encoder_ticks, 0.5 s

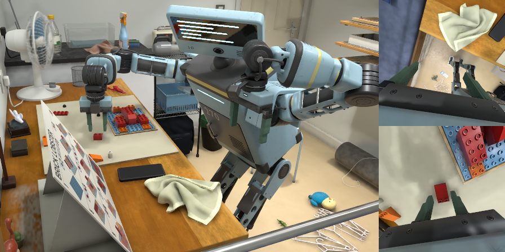R joints 129 32 -92 87 -82 95 -9, 563 -174 51, 0 -1 -100, -90 44 0, 42. L joints 37 121 22 116 131 -100 34, 333 384 227, 0 0 -100, 0 -100 0, 110. Torso joints 379. Base. Camera 973 1022 645, -52 -74 -42, -83 55 5
3519,2417,1004,3036,1117,3124,1943,42,2466,3421,2297,3369,3541,910,2434,110,379,0,0,2048

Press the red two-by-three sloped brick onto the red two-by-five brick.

3495,2420,996,3047,1098,3101,1948,42,2467,3421,2297,3369,3541,910,2434,110,379,0,0,2048
